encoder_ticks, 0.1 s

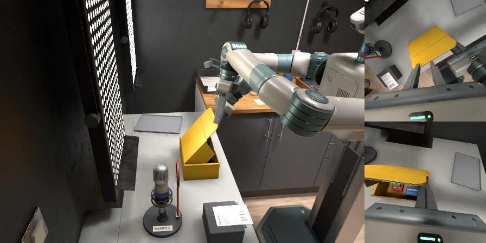R joints 87 30 -89 120 -131 91 90, 655 -92 137, 62 0 -79, -1 -100 -1, 2. L joints 101 20 -82 95 -86 99 51, 624 40 258, 14 0 -99, -41 -91 -6, 34. Torso joints 747. Base. Camera 853 892 754, -9 -86 -51, -100 10 1
3034,2393,1034,3414,555,3078,3073,2,3202,2272,1114,3124,1067,3172,2625,34,747,0,0,2048

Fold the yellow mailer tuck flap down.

3032,2394,1034,3415,553,3076,3074,3,3197,2276,1113,3138,1064,3168,2634,34,747,0,0,2048
